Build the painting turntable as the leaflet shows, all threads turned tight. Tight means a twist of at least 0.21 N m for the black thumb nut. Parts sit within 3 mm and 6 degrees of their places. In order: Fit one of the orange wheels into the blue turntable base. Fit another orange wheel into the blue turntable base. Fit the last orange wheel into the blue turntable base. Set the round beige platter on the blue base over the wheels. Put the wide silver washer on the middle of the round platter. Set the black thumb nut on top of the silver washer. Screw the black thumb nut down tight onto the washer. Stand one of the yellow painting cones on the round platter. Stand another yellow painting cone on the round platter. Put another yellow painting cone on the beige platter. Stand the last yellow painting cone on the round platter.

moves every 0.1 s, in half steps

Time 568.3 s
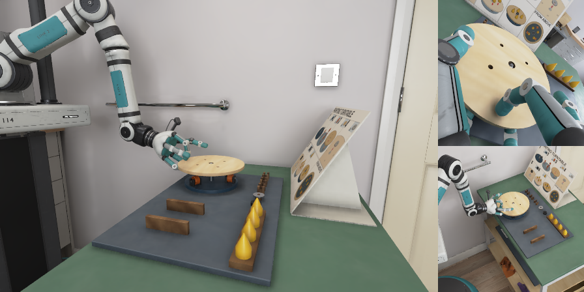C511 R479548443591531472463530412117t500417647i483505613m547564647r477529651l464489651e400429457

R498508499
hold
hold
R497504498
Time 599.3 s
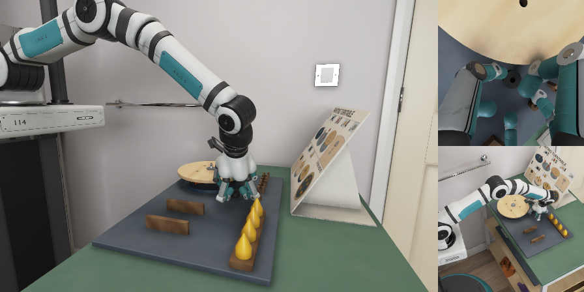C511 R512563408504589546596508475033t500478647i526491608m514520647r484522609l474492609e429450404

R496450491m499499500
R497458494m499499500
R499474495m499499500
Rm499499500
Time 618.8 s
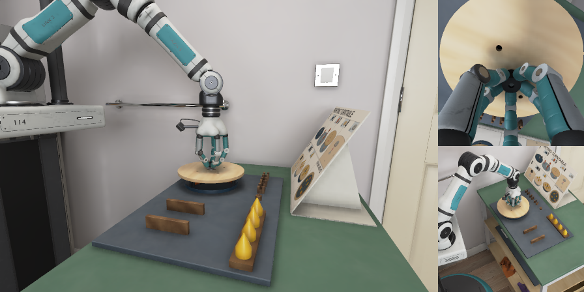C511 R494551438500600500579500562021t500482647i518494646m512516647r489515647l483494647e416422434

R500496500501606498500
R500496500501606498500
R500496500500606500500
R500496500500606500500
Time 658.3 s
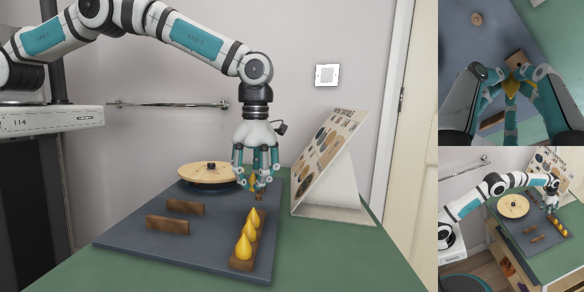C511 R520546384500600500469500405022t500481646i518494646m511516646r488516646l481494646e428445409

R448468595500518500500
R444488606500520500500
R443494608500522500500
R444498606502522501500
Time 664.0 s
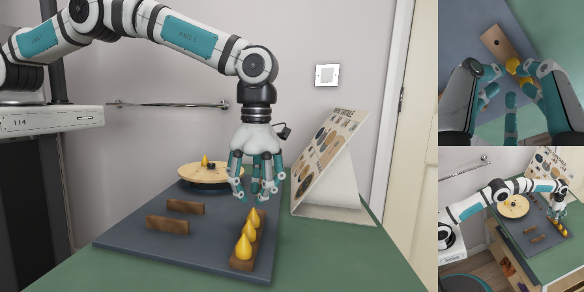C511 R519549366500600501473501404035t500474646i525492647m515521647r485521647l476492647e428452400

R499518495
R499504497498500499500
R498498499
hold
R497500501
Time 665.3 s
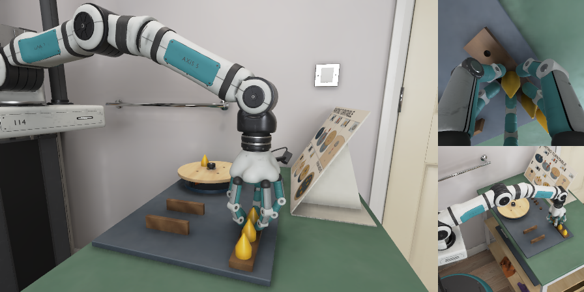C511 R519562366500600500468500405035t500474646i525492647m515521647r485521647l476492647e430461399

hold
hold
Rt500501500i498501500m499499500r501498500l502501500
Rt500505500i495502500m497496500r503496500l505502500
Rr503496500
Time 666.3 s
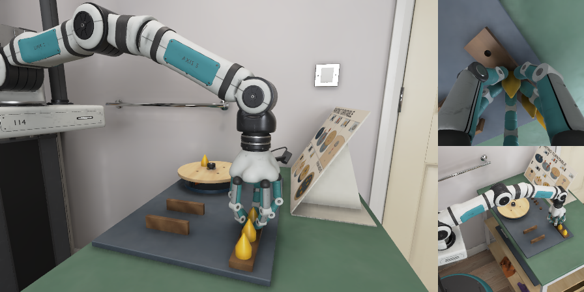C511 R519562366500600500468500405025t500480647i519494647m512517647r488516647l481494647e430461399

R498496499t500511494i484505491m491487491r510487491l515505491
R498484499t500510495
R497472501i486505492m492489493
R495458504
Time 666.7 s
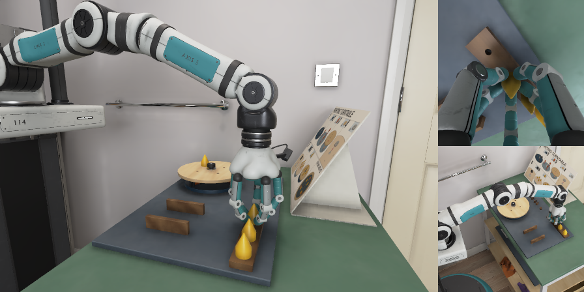C511 R519559366500600500468500405022t500481646i519493646m512516646r489515646l482494646e430459399

R494446515500498500500r508488492
R490436542500492500500
R483436571500488500500
R479450594500484500500
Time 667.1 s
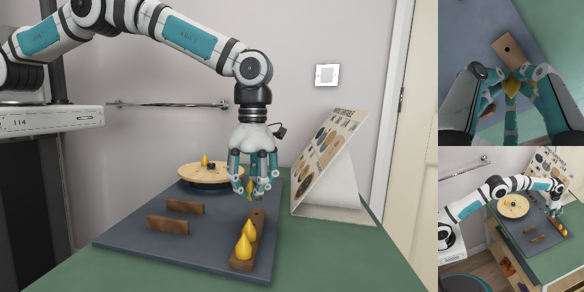C511 R518547375500600500473500404022t500481646i519493646m512516646r489515646l482494646e427446404

R476466606500482500500
R474480614502480501500
R475488617502480501500
R475494617500480500500
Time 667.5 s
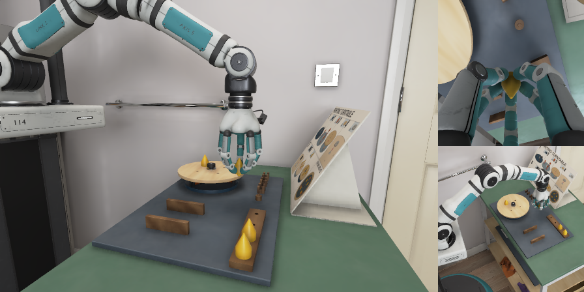C511 R513542399500600500487500401022t500481646i519493646m512516646r489515646l482494646e423433416

R475496617500480500500
R473498616502480501500
R475500612502480501500
R475502608500480500500
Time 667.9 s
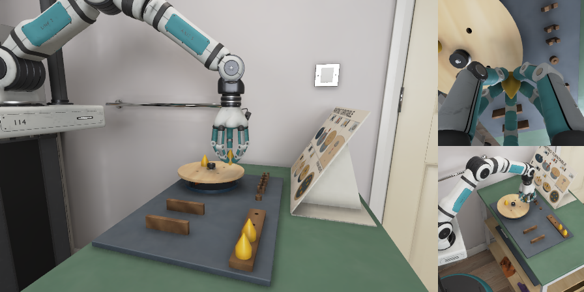C511 R509542425500600500502500400022t500481646i519493646m512516646r489515646l482494646e421427427

R476502602500482500500
R481506581503486499500
R487508559503490499500
R491516532502494501500m491490493l514504493
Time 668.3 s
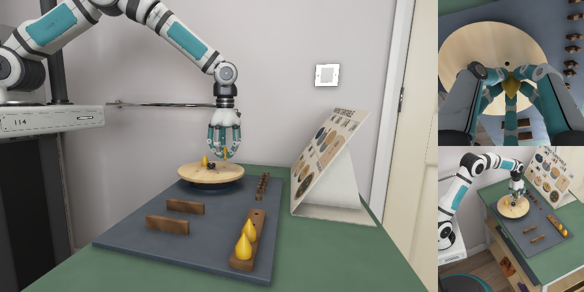C511 R505544443500600500513500401022t500481646i519493646m512516646r489515646l482494646e419425436

R496518511
R497512501
hold
hold
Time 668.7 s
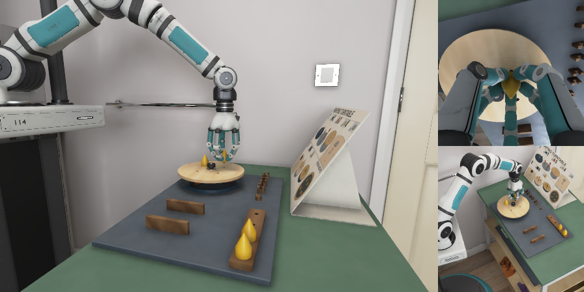C511 R505547444500600500514500401022t500481646i518494646m511516646r489515646l482494646e420427436

hold
R498508499
R499520497
R498522496
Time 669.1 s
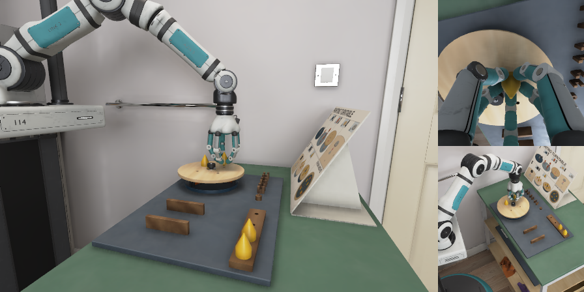C511 R505550444500600500514500401022t500481646i518494646m511516646r489515646l482494646e421428436

R497514498
R496506500
R497502501
hold
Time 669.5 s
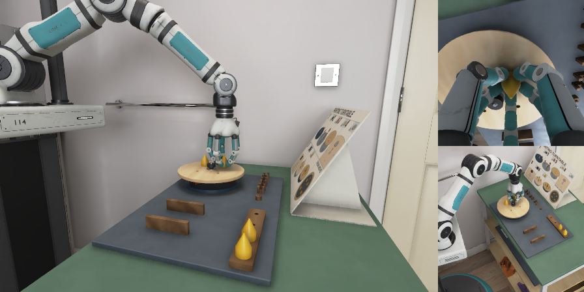C511 R505552444500600500514500401022t500481646i518494646m511516646r489515646l482494646e422429436

R498498499
Rt500507497i489504494m494492495r506491495l511503495
R498502499t500502499i496501498m498497498r502497498l504501498
R498504499t500499500i501500500m500501500r500501500l499500500
hold
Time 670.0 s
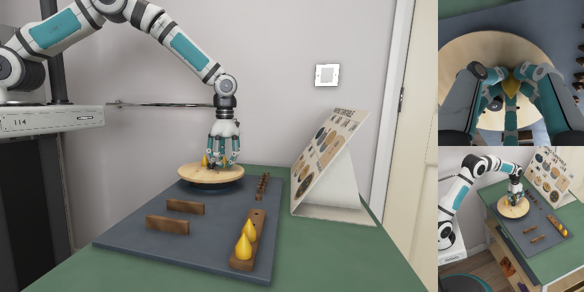C511 R505553444500600500514500401025t500479646i520493647m512517646r488516647l481494647e423430436

R497498498t500499500m500501500r500500499
Ri501500500m501500500r500500499l499500500
Rt500497500i503499500m502502500r498502500l497499500
Ri504499500m502503500r497503500l496499500
R497496501
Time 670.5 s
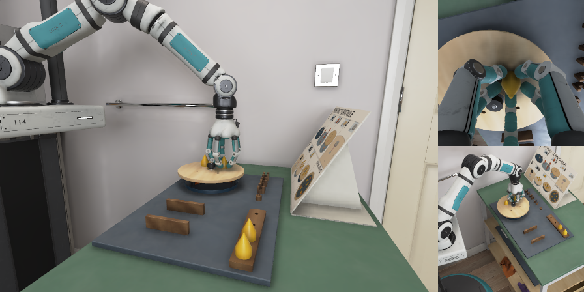C511 R505553444500600500514500401030t500476646i522492647m514519646r486518646l478493647e422430436

R497482501t500498500r499502500l498499500
R498466499m501501500
R498454499r500501500
R498452496l499500500
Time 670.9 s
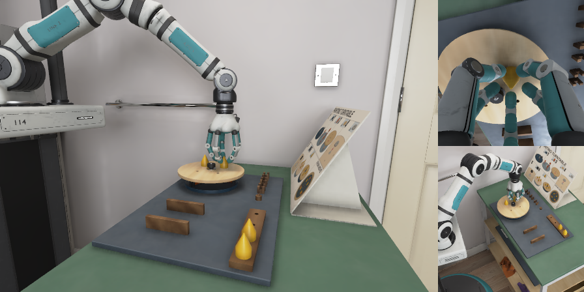C511 R505547444500600500514500401034t500475646i524492647m515521646r485520646l476492647e420427436

R500460484500502500500
R503472467500504500500
R506482437500508500500
R509488408500512500500
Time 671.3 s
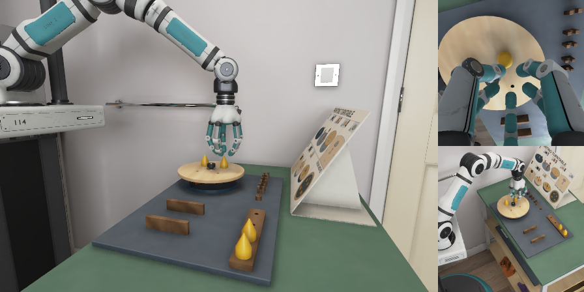C511 R506541437500600500511500401035t500474646i524492647m515521646r485521646l475492647e419424433

R512492390500516500500
R513494381500516500500
R513496376498516499500
R513498376498516499500
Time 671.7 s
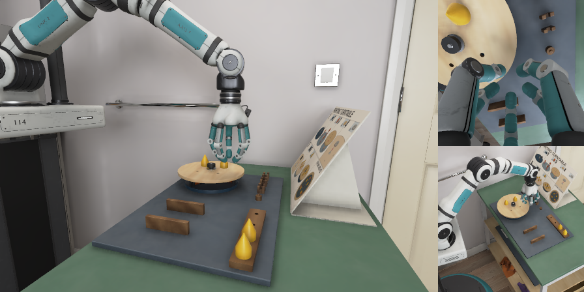C511 R509540412500600500499500400035t500474646i524492647m515521646r485521646l475492647e420427422

R513498376500516500500
R513498376500516500500
R513500376498516499500
R514502379498516499500
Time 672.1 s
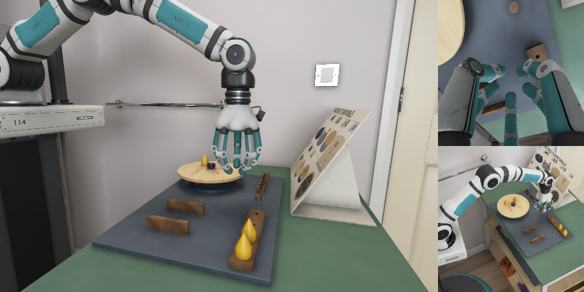C511 R512540385500600500487500401035t500474646i524492647m515521646r485521646l475492647e422434409

R515506382498516499500
R512514387498516499500
R509526399500514500500
R509536415500512500500
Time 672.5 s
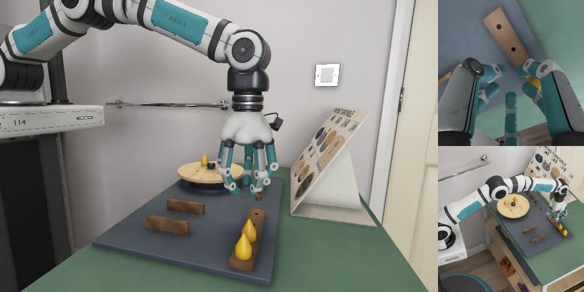C511 R514543361499600500476500403035t500474646i524492647m515521646r485521646l475492647e425447398

R506540446
R501534478499502497500
R499518495
hold
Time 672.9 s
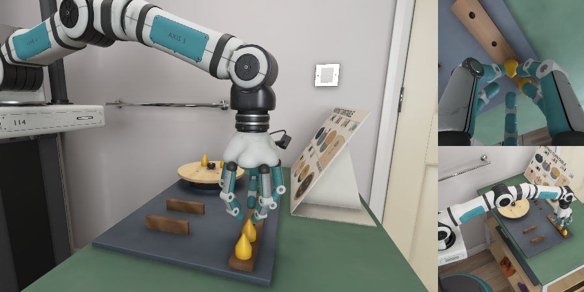C511 R515551354500600501473501404035t500474646i524492647m515521646r485521646l475492647e427456394

hold
hold
R497512501
R497526501
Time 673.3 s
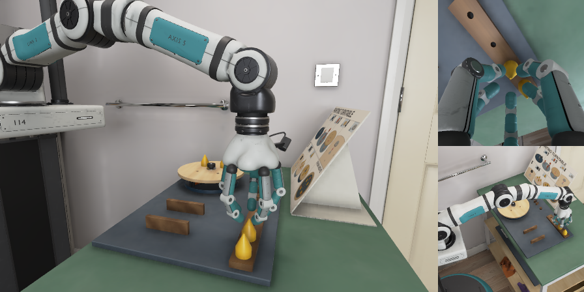C511 R515553354500600500473500404035t500474646i524492647m515521646r485521646l475492647e427457394

R497538501
R497540501
R496534500
R496522500
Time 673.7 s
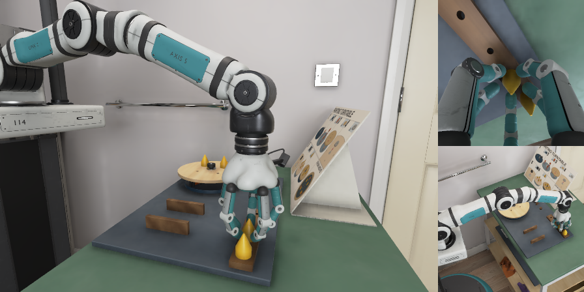C511 R515561354500600500473500404035t500474646i524492647m515521646r485521646l475492647e428462393

R498508499
R498502499
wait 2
Rt500501500i498501500m499499500r501499500l502500500
Rt500504500i495502500m498496500r502497500l505501500
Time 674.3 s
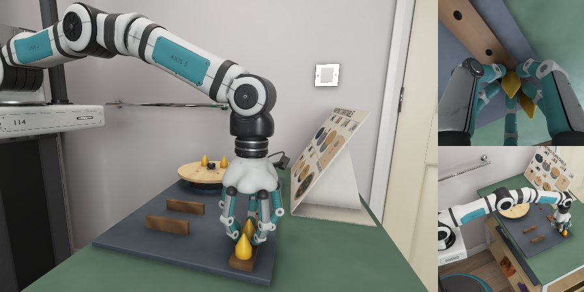C511 R515562354500600500473500404035t500475646i524492647m515521646r485521646l476492647e428463393

Rt500504500
Rt500504500i495502500m497496500r503497500l505502500
Rt500504500i494502500m497496500r503497500l505502500
Rt500504500i497501500m497496500r503496500l501500500
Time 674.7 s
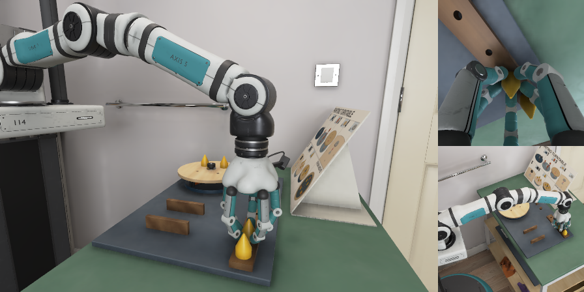C511 R516562354500600500473500404026t500479647i519494648m512517647r488518647l480493647e428463393

Rt500501499i496501498m498498499r501498499l504501498
Rt500505497i490503494m495493495r505493496l510503495
Rt500509495i485504491m492489492r508489492l515505492
Ri486504492
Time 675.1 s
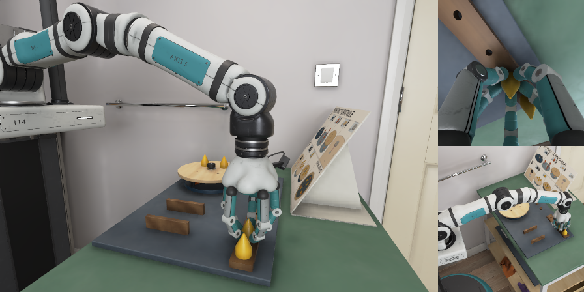C511 R515562354500600500473500404023t500480646i518494647m511516646r488516646l481493647e428463393

R496496500i487504493m493490494
R496484500
R497470501
R494454506
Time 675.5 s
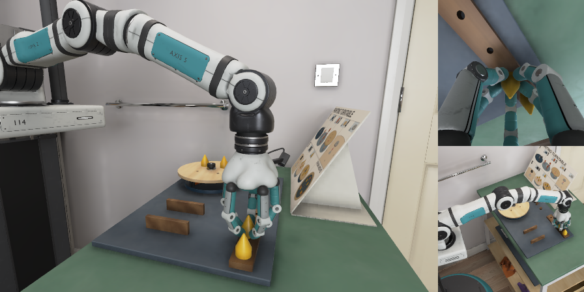C511 R515559354500600500473500404023t500480646i518494647m511515646r488516646l481493647e428461394

R490442517500502500500
R479434545i486504493l515506492
R464436574500504500500t500509495i486505492m492490493
R456450597500506500500t500510495i485505492m492489493r508489493l516506491
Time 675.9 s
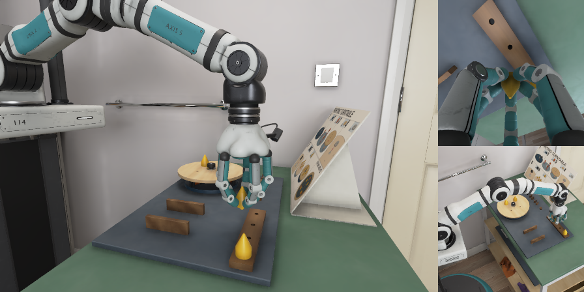C511 R512546363501600500471500404023t500481646i518494647m511515646r488516646l481494647e424443399

R450468607499506502500
R449484614501506503500
R448492615502508501500
R448496615502508501500
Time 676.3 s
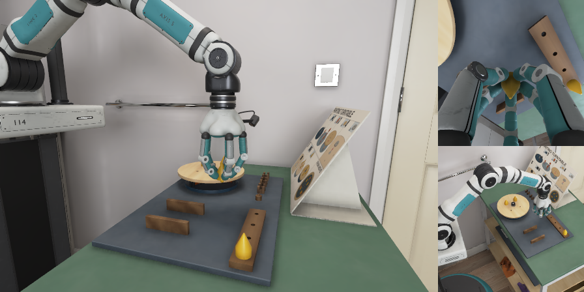C511 R502542388500600500466500406023t500481646i518495647m511515646r488516646l481494647e417426411

R448496615500506500500
R449498614500506500500
R450500612502506501500
R451502606502506501500
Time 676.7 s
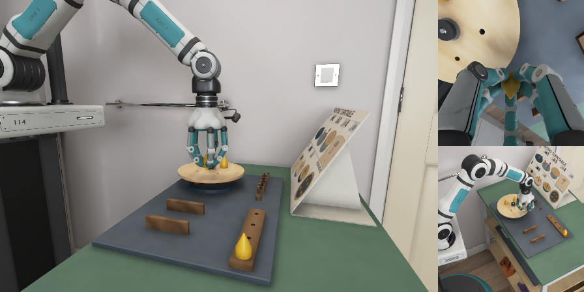C511 R491542413500600499462499408023t500481646i518495647m511515646r488516646l481494647e411416422

R454502600502506501500
R461506584502506501500
R471510562
R483516534
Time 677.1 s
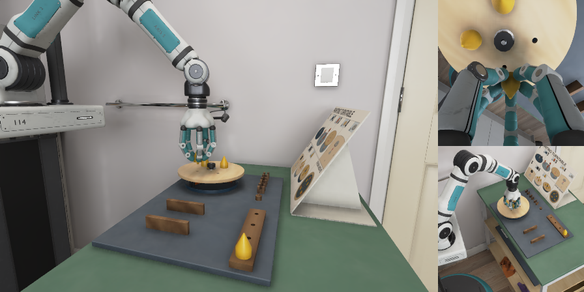C511 R484544431500600500458499409023t500481646i518495647m511515646r488516646l481494647e408413430

R493520512501500498500
R496514500
hold
hold
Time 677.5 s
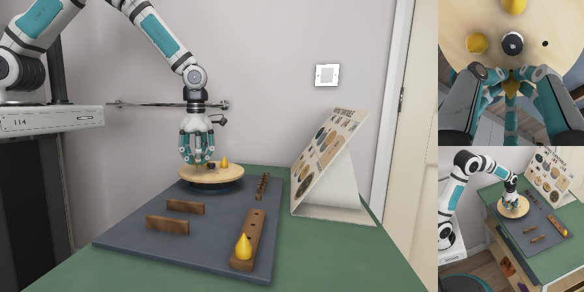C511 R483547433500600500458500409023t500481646i518495647m511515646r488516646l481494647e409414431

hold
R500508500
R500518500
R500520500
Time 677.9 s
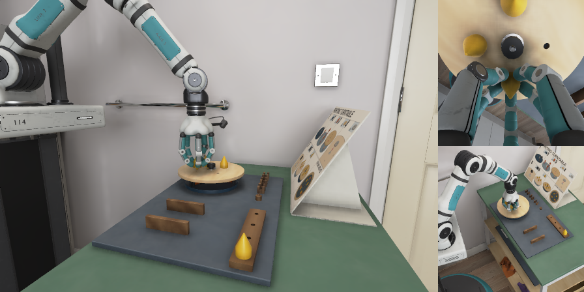C511 R483550433500600500458500409023t500481646i518495647m511515646r488516646l481494647e410415431

R498514499
R498506499
hold
hold
R498502499t500507497i489503494m494491495r507491495l512505493
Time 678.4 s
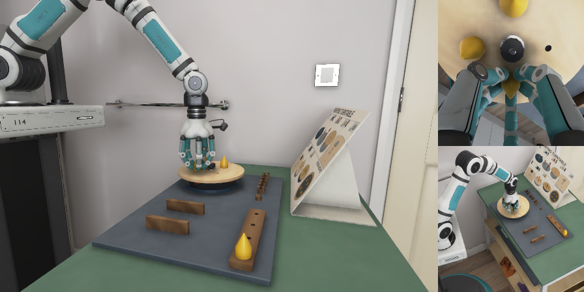C511 R483551433500600500458500409023t500481646i518495647m511515646r488516646l481494647e411416431

R498506499t500502499i496501498m498497498r502497498l504502498
Rt500499500i501500500m500501500r499500500l499500500
hold
Rt500499500m500501500r500501500
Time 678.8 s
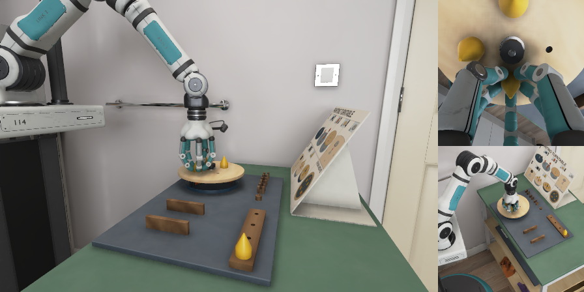C511 R483552433500600500458500409026t500479646i519494647m512517647r487517646l479493647e412416431

Ri501500500m501500500r500501500l499500500
Rt500497499i503499499m502502499r499502499l497499499
R496496500t500496499i504498499m502503499r498503499l496498499
R496482500t500497500m502503500r498502500
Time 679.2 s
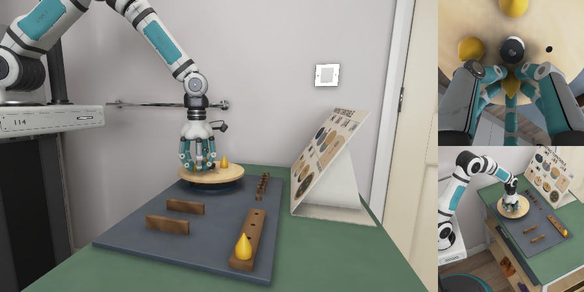C511 R483552433500600500458500409030t500476646i521493646m513518646r486519646l477492646e412416431

R498466499i503499501
R498454499t500499501l499500501
R498450496
R504460481
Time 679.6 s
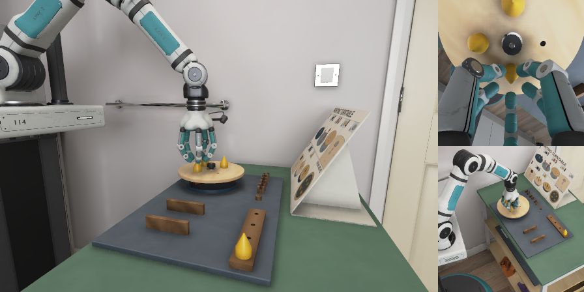C511 R483544433501600500458500409034t500475646i524492647m515520646r485520646l475491647e407412431

R510474462r500501500
R521484431
R529488406
R534492388
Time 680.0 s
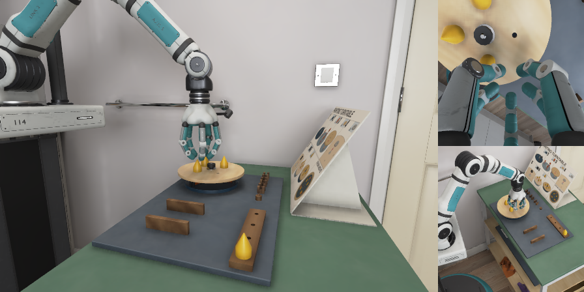C511 R488540419500600500458500409035t500474647i524492647m515520646r485521646l475492647e408413425

R535494382
R537496378
R538498377
R537498376
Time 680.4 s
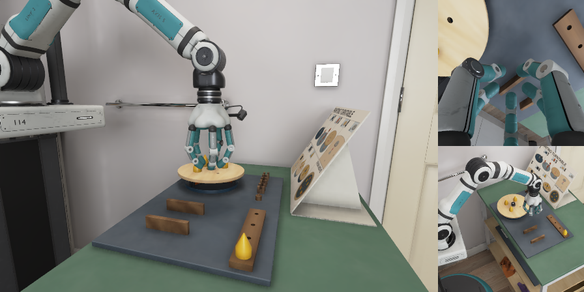C511 R496539393500600500458500409035t500474647i524492647m515520646r485521646l475492647e413420413

R537498376
R537500378
R536502380
R537506383
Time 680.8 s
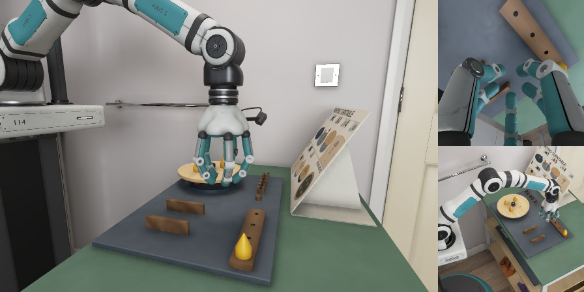C511 R504540366500600500458500409035t500474647i524492647m515520646r485521646l475492647e419432401

R535514386
R530526400
R525534415
R516538447
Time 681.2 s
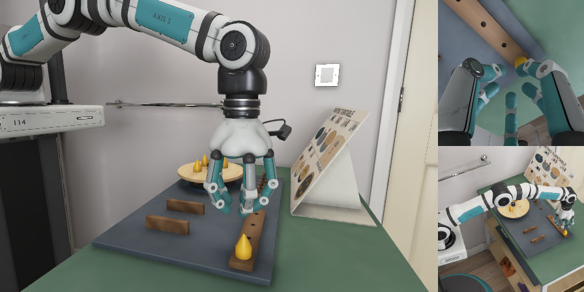C511 R511545345500600501458500409035t500474647i524492647m515520646r485521646l475492647e424453390

R507536476
R501520494
R499506497
hold
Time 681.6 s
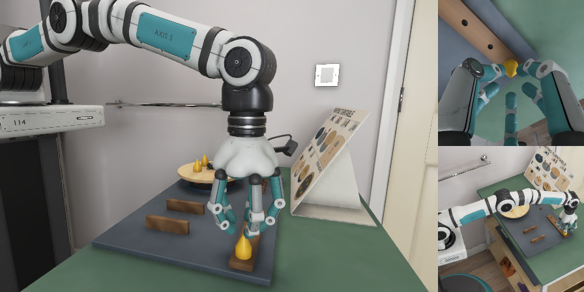C511 R512551341500600500458500409035t500474647i524492647m515520646r485521646l475492647e425460388

R497498501
R497498501
R497508501
R497522501
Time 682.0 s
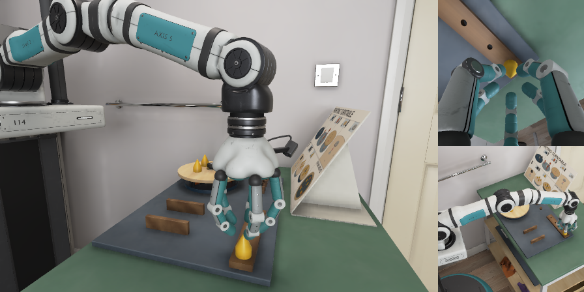C511 R512552341500600500458500409035t500474647i524492647m515520646r485521646l475492647e425461388

R497536501
R497542501
R497536501
R497522501
